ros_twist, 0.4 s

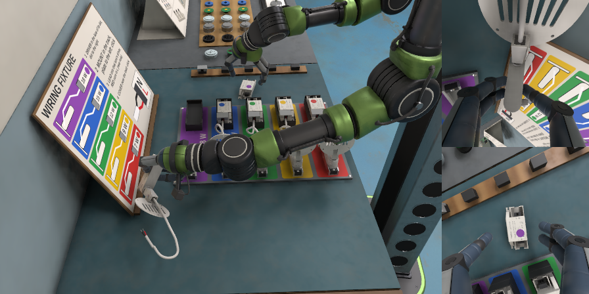R 422 -167 62, 1 -27 -96, -99 15 -5, 76, tips 0 -47 145, 12 46 147, -12 46 147. L 601 293 92, 67 -31 -68, 74 31 59, 19, tips 0 17 144, 12 -20 146, -12 -20 147. Base. Camera 339 898 764, 12 -72 -69, -99 -14 -3

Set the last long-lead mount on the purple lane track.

right_twist: {linear: {x: -0.002, y: -0.003, z: -0.014}, angular: {x: 0.03, y: 0.21, z: -0.01}}
right_gripper: {position: 0.076}
right_thumb: {thumb_x: 0.000, thumb_y: 0.000, thumb_z: 0.000}
right_index: {index_x: 0.000, index_y: 0.000, index_z: 0.000}
right_middle: {middle_x: 0.000, middle_y: 0.000, middle_z: 0.000}
left_twist: {linear: {x: -0.004, y: -0.062, z: 0.013}, angular: {x: 1.03, y: 0.37, z: 0.43}}
left_gripper: {position: 0.004}
left_thumb: {thumb_x: 0.000, thumb_y: 0.000, thumb_z: 0.000}
left_index: {index_x: 0.000, index_y: 0.000, index_z: 0.000}
left_middle: {middle_x: 0.000, middle_y: 0.000, middle_z: 0.000}
cmd_vel: {linear: {x: 0.000, y: 0.000}, angular: {z: 0.000}}
